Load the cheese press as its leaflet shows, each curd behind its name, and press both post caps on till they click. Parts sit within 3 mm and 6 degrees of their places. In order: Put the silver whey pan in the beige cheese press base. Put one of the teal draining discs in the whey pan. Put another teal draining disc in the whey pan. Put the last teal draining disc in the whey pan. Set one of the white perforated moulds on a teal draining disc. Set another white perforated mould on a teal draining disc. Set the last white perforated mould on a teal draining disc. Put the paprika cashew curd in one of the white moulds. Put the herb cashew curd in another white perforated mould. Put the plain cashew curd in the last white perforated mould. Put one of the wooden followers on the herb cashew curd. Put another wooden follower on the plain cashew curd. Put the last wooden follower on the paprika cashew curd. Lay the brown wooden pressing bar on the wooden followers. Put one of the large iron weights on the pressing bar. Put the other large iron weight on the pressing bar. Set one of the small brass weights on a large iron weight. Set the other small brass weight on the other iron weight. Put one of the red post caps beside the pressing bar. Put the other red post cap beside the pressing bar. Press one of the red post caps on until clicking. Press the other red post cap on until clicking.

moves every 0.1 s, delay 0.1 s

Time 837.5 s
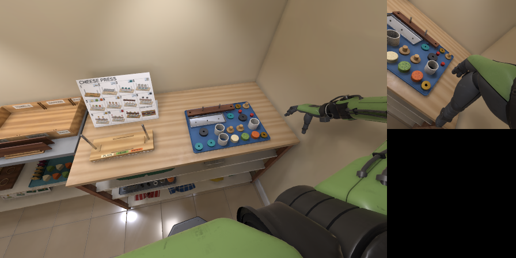C553 R625638365500600500470500595096t515488623i521606624m504606625r487607622e613546290 E483553

hold
E490494
E467481
E439465
E423456
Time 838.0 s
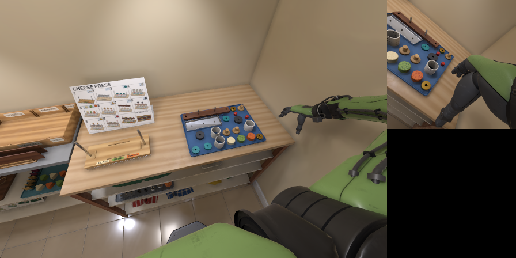C550 R611639376500600500460500592096t515488623i521606624m504606625r487607622e606547300 E477550

E429459
E453473
hold
hold
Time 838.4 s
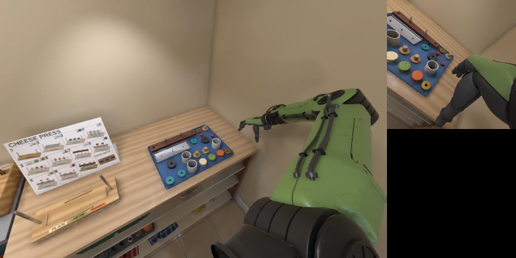C542 R573642397500600500439500579096t515488623i521606624m504606625r487607622e586550322 E463542

hold
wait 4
Rr500497501
Ri501500500m501500500r500476499
Ri502500500m502500500r501442481
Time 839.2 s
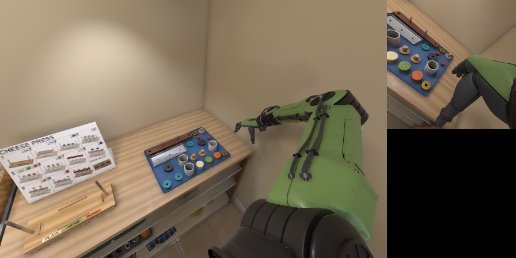C542 R571642397500600500439500579096t515488623i521606624m504606625r487604622e585550323 E462541

Ri502500500r502441455
Rr503464450
hold
Rr501500486
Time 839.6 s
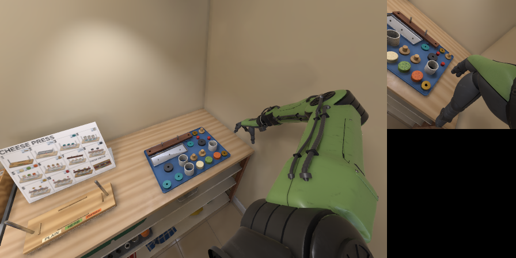C542 R571642397500600500439500579096t515488623i523605624m506606625r490540575e585550323 E462541

hold
B500500502
B500500514
B500500532
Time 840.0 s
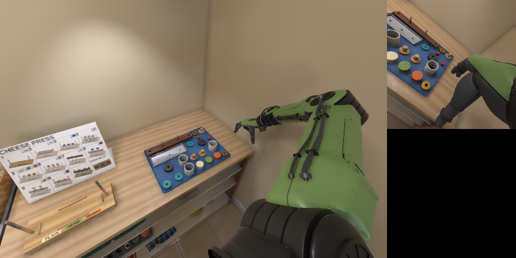C542 R571642397500600500439500579096t515488623i523606624m506606625r490540567e584550323 E462541

R497499501 B500500549
B500500558
B500500557
R499500499 B500500547
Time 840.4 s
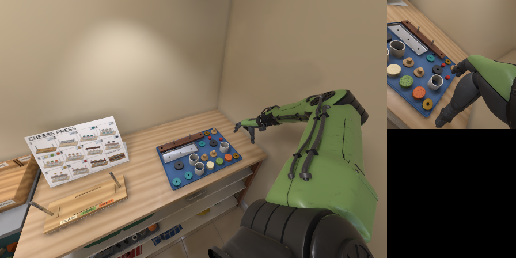C542 R571642397500600500438500579096t515488623i523606624m506606625r490540567e583550324 E462541

B500500529
R503500498
hold
hold
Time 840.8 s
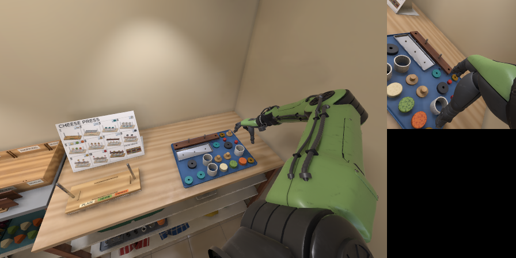C542 R571642397500600500439500579096t515488623i523606624m506606625r490540567e585550323 E462541

hold
hold
hold
R495502499504501502500t500506501i500490501m500493500
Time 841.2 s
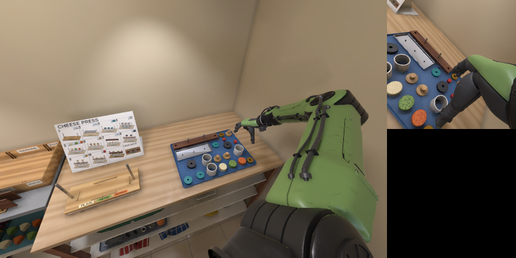C542 R571642397500600500438500579096t515488623i523606624m506606625r490540567e585550323 E462541

R490504499508501504500t500512501i500485501m500488500
R482508497513503507500t500512501i501487500m500488500
R474511498517506508500t500513500i501489500m500488500
R466515498520509509500t500512500i500488500m500488500
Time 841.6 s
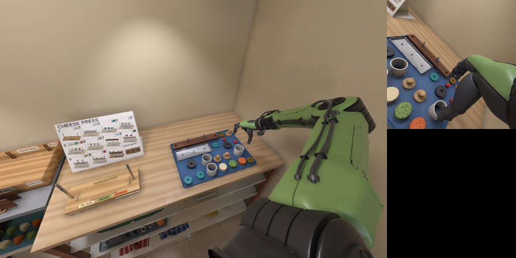C542 R565644397493599514442485580077t515500624i524590625m506594625r490540567e593558315 E462541

R461517500520512508500t500513500i500488500m500488500
R456519502518516505500t500512500i500488500m501488500
R451520506514519502500t500511500i500488500m501488500
R447521509508520499500t500510500i500488500m500488500
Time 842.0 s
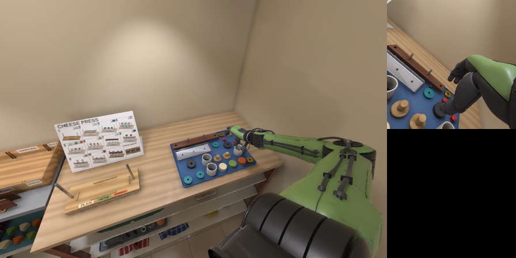C542 R548651399490591541460459582046t515516624i524575625m506578625r490540567e593589301 E462541

R444522512501519496500t500509500i500488500m500488500
R440521514493516493500t500510500i500494500m500488500
R438520516486511491500t500510500i500496500m500494500
R437519516482505490500t500504500m500496500
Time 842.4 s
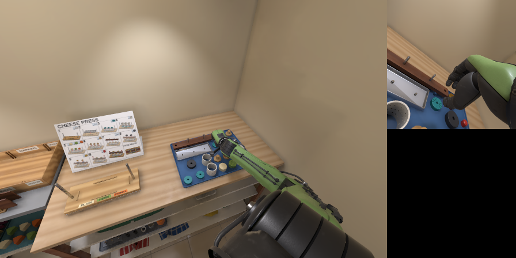C542 R526660404507592539479463590020t515527625i524562626m507563626r490540567e562619302 E462541

R440519514479499490500t500504500
R450519511480495490500t500503499i499497499m500497499r500500499
R462520508483493492500t500502500i500499500m500499500
R479520503490494495500
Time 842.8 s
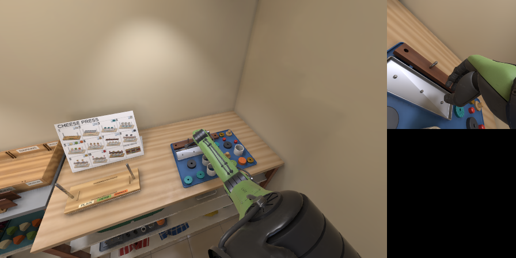C542 R504668408521597513474493596012t515533624i523560625m506560625r490540566e531618314 E462541

R493518500496496498500i500501500m500501500
R501512499
hold
hold
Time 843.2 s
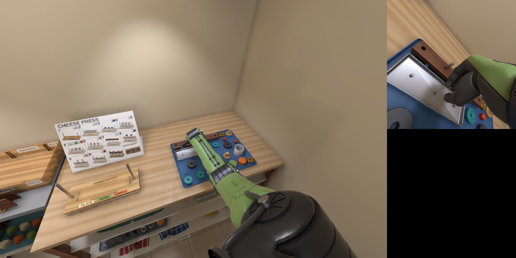C542 R500675408523597507470500595013t515533625i523560625m507561625r491540566e527616316 E462541

hold
R499509501500499500500
R499517501500498500500
R499522501500498500500
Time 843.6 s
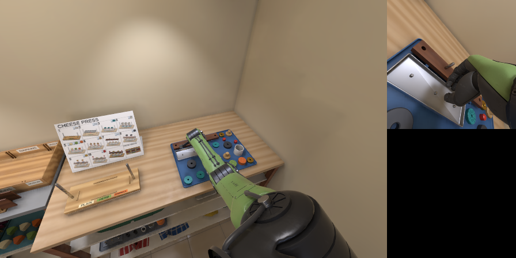C542 R500677408523597507469500595013t515533625i523561625m507561625r491540566e526616316 E462541

R500521501500498500500
R500519500500498500500
R500516500500498500500
R500512499500498500500
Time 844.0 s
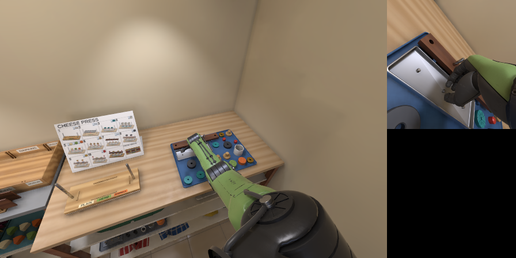C542 R500685409523597508466500594013t515533625i523561625m507561625r491540566e522613318 E462541

R500506499
R501503497
R501501496
R502500495
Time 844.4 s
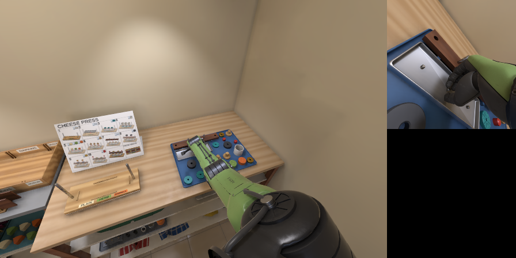C542 R500688408523597509465500594013t515533625i523561625m507561625r491540566e522614317 E462541

R502500495
R502501496500501500500
R502501496
R502501495
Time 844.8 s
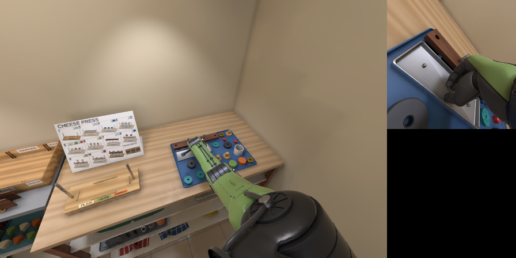C542 R501688406523597508465500594013t515533625i524561625m506561625r491540566e524616315 E462541

R502501494
R502501494i500499500
R502501495
R501501495m500499500
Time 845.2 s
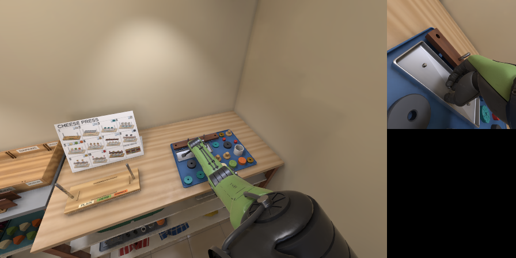C542 R501688404523597509466500594014t515533625i524562626m506561625r491540566e527618313 E462541

R501501495i500498500
hold
R501501498t500497500
Rt500496501
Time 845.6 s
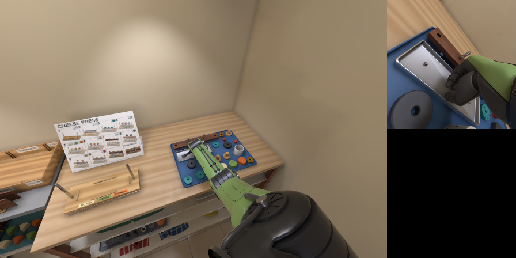C542 R502688403523597509466500594010t515536624i524560626m506561625r491540566e528619312 E462541

Rt500495501
R501500499t500490501i500504500m500504500
R501493499500502500500t500480501i501513500m500512500
R501486501t501468499i500519499m500516500
R499484504500502500500t501460497i499527499m500525500
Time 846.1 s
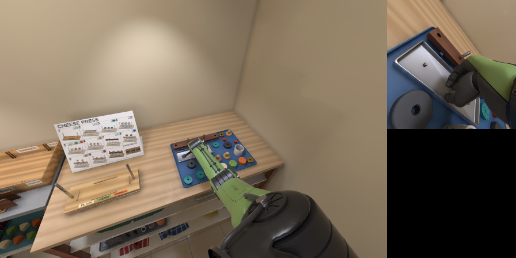C542 R502686403523597508467500594028t515525624i524568626m506568625r491540566e529620311 E462541

R498487506t501456493i499527499m500525500
R498492506500501500500t500482499i500518501m500522500
R499497503t500501502
Rt499509504i500503500
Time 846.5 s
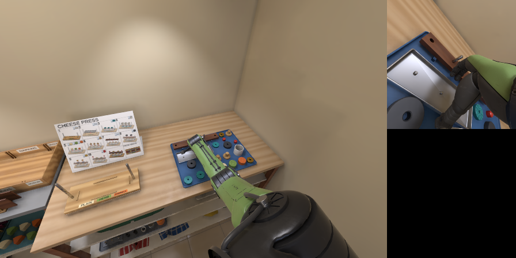C542 R501682405523597507468500595096t516484621i524599626m506598626r491540566e528618313 E462541

Rt499506502
hold
hold
hold
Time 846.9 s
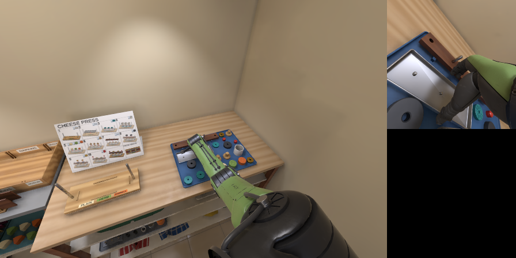C542 R501682405523597507468500595093t515493624i524600625m506601626r491540566e528618313 E462541

hold
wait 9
R500507501500499500500
R500513501500498500500
R499515500
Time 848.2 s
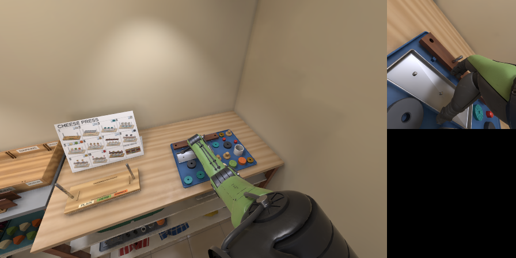C542 R501684405523597507468500595093t515493624i524600625m506601626r491540566e527618314 E462541

R499512500501498501500
R499508500
hold
R500500500
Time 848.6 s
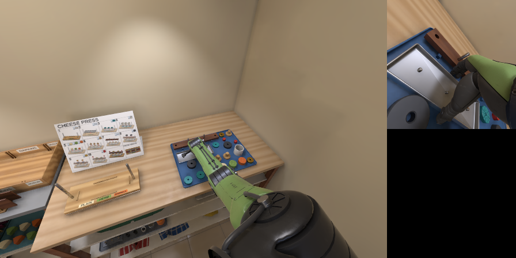C542 R501688405522597509466499594093t515493624i524600625m506601626r491540566e526617314 E462541

hold
Rt500505500i500495500m500496500
hold
Rt500505500i500495500m500496500
Rt500505500i500495500m500495500
Rt500501500i500495500
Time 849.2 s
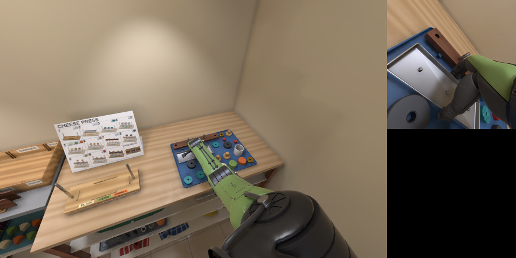C542 R501688405522597509466499594083t515498624i524595625m506596626r491540566e526617314 E462541

Ri500500501m500495500
Rt500509501i500496501m500497500
Rt500524501i499489501m500492500r500500498
Rt501537498i499482500m500485499r500500497
Rt502538497i499481500m500483498
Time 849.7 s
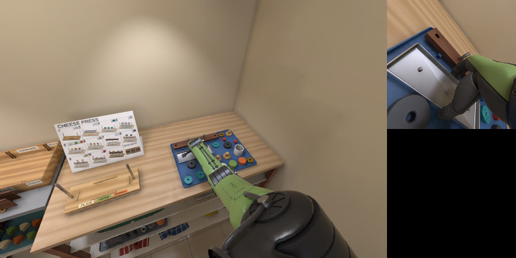C542 R501688405522597509466499594078t515500625i524593626m507594626r491540564e526617314 E462541

R500498500r500500497
R500490500499501500500m499483498r500500497
R500480500500501499500
R500464500501499497500r500500497
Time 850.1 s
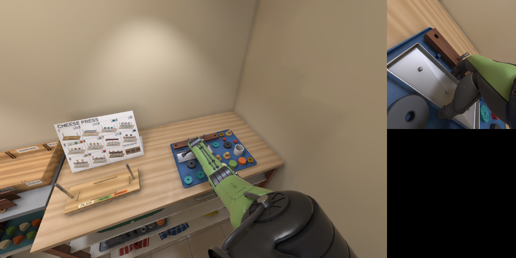C542 R501685405523597508467500594078t516501625i524593626m506593625r491540561e527618313 E462541

R503452498502497494500
R514448493501505497500r499501497
R525454485499517501500
R533460478498524504500
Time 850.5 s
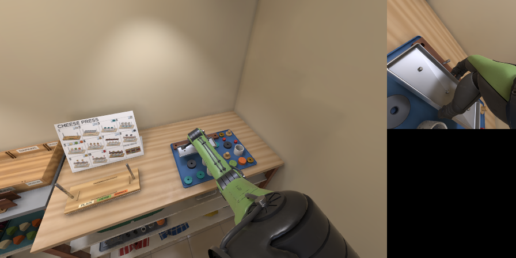C542 R507666402527596507475500597078t516501625i524593626m506593625r490541557e537620311 E462541

R535465475499527504500r500501499
R537467472499527503500
R538468470500528501500
R537469469501528500500
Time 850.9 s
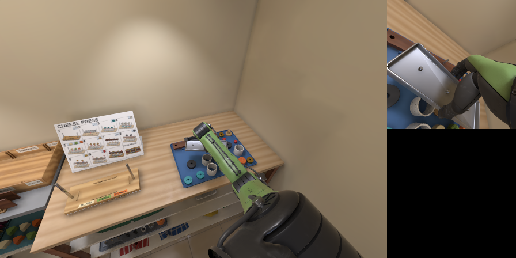C542 R522652390523597496513501599078t516501625i524593626m506593625r490542556e550619309 E462541

R536471470503528500500
R533473472505526500500
R528477475505523499500
R521483481504517499500
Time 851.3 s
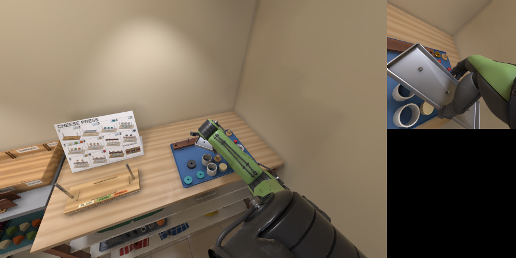C542 R535641379521598495547495588078t516501625i524593626m506593625r490542556e562615307 E462541

R514488488504512499500
R507493494
hold
hold
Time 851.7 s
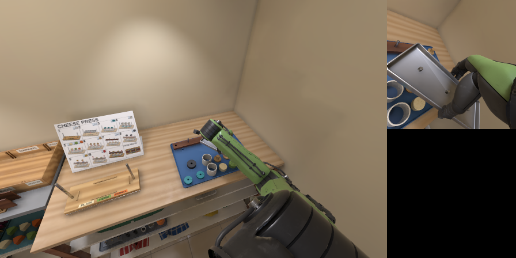C542 R538638375522598496556491582078t516501625i524593626m506593625r490542556e566613307 E462541

hold
R500499500t500536497m500483498r500501499 B500500502
B500500508
B499500518
B499500529
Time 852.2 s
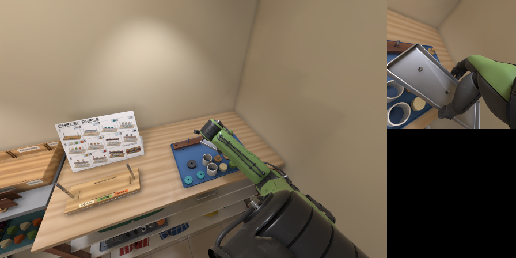C542 R539638376522598496556491582078t515501625i524593626m507594625r490543555e565613307 E462541

R498499500 B499500539
B498500548
B498500555
R499498499 B498500562
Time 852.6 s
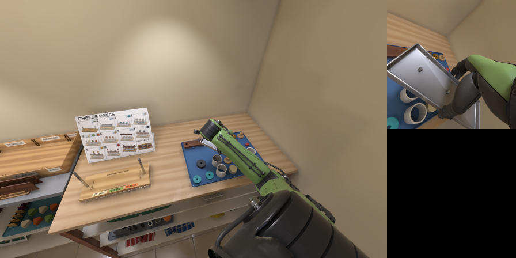C542 R538638376522598496556491582078t515501625i524593626m507594625r490543555e564613308 E462541

B498500568
R498498500500500500500 B497500574
Rt502536497 B497500578
R499499499 B497500581
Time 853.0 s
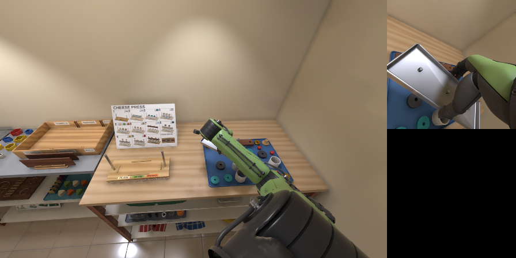C542 R538638376521598495556492582078t515501625i524593626m507594625r490543555e562613309 E462541

B497500584
R499499499 B497500585
B497500585
B497500583
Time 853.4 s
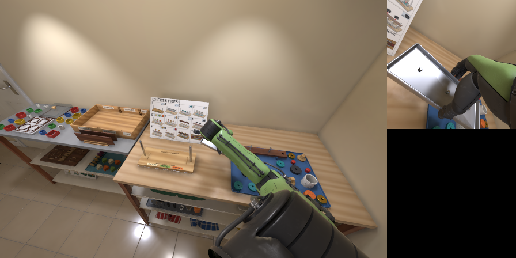C542 R538638376521598495556492582078t515501625i524593626m507593625r490543555e562613309 E462541

B497500580
B497500576
B497500572
Rt503536497i498481500 B498500565
